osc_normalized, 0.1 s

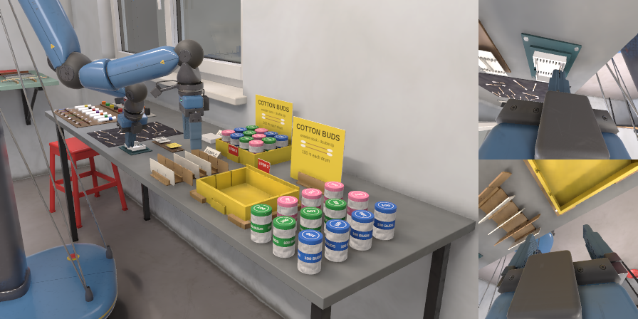R 483 -416 162, 0 0 -100, 0 -100 0, 94. L 337 62 27, -14 40 -91, -94 -34 0, 1. Base. Camera 275 -1599 511, 26 91 -32, 96 -28 -1

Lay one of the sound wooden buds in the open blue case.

[0.000, 0.000, 0.000, 0.000, 0.000, 0.000, -1.00, 0.000, -0.002, 0.000, 0.000, 0.000, 0.000, 0.73, 0.000, 0.000, 0.000]
